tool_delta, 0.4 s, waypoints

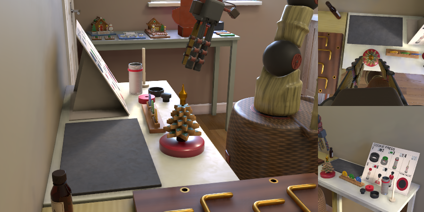R 92 234 1044, -31 95 -9, -29 0 96, 50. Camera 512, 0 34 94, 100 0 0

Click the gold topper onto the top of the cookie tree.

done
